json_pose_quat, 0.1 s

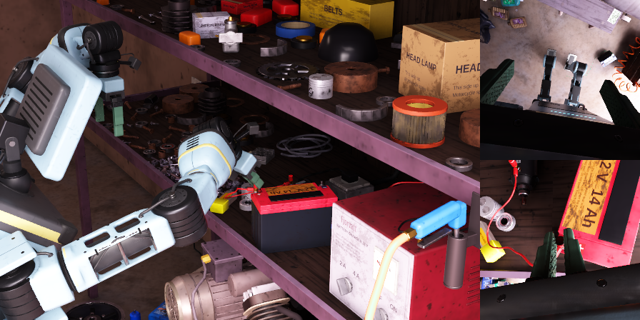R 739 -44 160, 64 11 -76, 19 -98 1, 11. L 422 108 329, -1 -1 -100, 0 -100 1, 110. Camera -207 -1604 977, 46 80 -38, 86 -50 -1
{"right": {"position": [0.739, -0.044, 0.160], "rotation": [0.028, -0.934, -0.090, -0.344], "gripper": 0.011}, "left": {"position": [0.422, 0.108, 0.329], "rotation": [0.003, 1.000, 0.000, -0.003], "gripper": 0.110}}

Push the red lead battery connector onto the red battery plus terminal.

{"right": {"position": [0.739, -0.044, 0.161], "gripper": 0.025}, "left": {"position": [0.422, 0.108, 0.328]}}
